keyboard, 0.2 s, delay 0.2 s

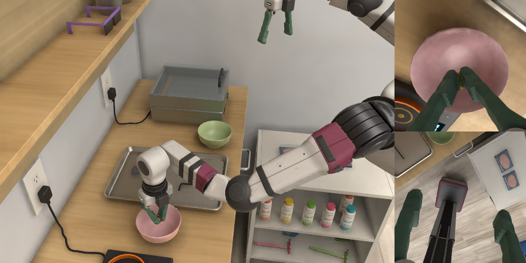R 243 462 1124, 0 100 0, 81 0 58, 100. L -116 852 730, 1 100 0, 81 -1 59, 2. Camera 1798, 0 60 80, 100 0 0

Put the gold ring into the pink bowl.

L> f10 x2
